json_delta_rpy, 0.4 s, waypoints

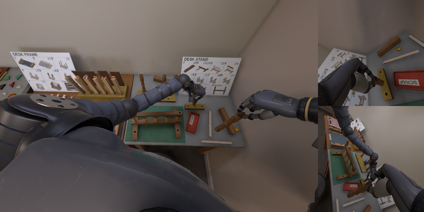R 397 -164 420, 4 9 -100, 36 93 9, 0, tips 15 38 124, 16 59 126, 7 44 67, -10 41 60, -21 40 54. L 572 -7 151, 6 -7 -100, -59 81 -9, 0, tips 15 -36 124, 16 -57 125, 6 -44 64, -10 -41 56, -22 -41 51. Base. Head 27 62. Camera 108 29 801, 42 22 -88, 46 -89 0

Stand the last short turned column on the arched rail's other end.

{"right": {"position": {"x": -0.2, "y": 0.1, "z": -0.2}, "rotation": {"roll": -0.1, "pitch": 0.1, "yaw": -0.1}, "thumb": {"thumb_x": 0.2, "thumb_y": 4.6, "thumb_z": -0.9}, "index": {"index_x": 0.7, "index_y": -4.4, "index_z": -2.0}, "middle": {"middle_x": 0.0, "middle_y": 0.0, "middle_z": 0.1}, "ring": {"ring_x": -0.2, "ring_y": 0.4, "ring_z": -0.9}, "little": {"little_x": 0.5, "little_y": 0.0, "little_z": 0.1}}, "left": {"position": {"x": -58.5, "y": 26.1, "z": 70.0}, "rotation": {"roll": 0.0, "pitch": 0.9, "yaw": 0.0}, "thumb": {"thumb_x": 1.0, "thumb_y": -8.0, "thumb_z": -2.6}, "index": {"index_x": 1.4, "index_y": 6.9, "index_z": -2.5}, "middle": {"middle_x": 0.0, "middle_y": -1.0, "middle_z": -1.5}, "ring": {"ring_x": 0.3, "ring_y": -1.3, "ring_z": -0.6}, "little": {"little_x": 0.4, "little_y": 0.1, "little_z": -0.1}}}
